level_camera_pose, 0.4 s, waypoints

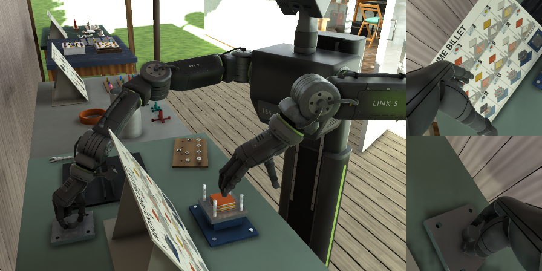R -332 594 755, 0 100 0, -71 0 -70, 15, tips 13 20 105, 12 59 106, 5 36 62, -9 34 55, -18 33 50. L 88 377 589, 0 100 0, 100 0 8, 81, tips 13 10 103, 18 -89 104, 3 -90 105, -11 -90 102, -24 -88 86. Base. Camera 619, 0 42 91, 100 0 0
R417649439500600500429500430015t500500500i500500500m500500500r500500500l500500500 L522594397500600500600500508081t500500500i500500500m500500500r500500500l500500500 B500500500

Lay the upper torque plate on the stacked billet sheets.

R417649439500600501429500430000t503529489i505470487m500500498r500500498l501500498
